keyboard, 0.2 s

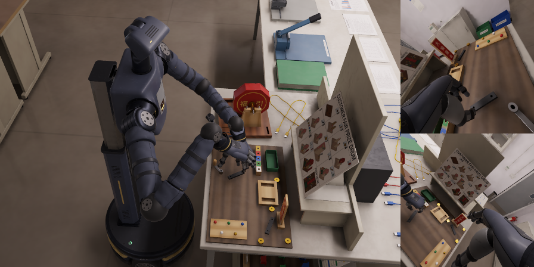R 154 1127 921, 0 100 0, 98 0 19, 96, tips 15 -12 123, 21 106 124, 4 106 125, -13 107 122, -28 104 102. L 223 1471 1174, 1 100 -1, -44 1 90, 17, tips 15 -24 124, 16 -69 125, 6 -44 74, -10 -40 66, -22 -39 59. Base. Camera 1535, 1 73 69, 100 -2 0

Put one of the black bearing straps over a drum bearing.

L> f21 w1 k1 x1
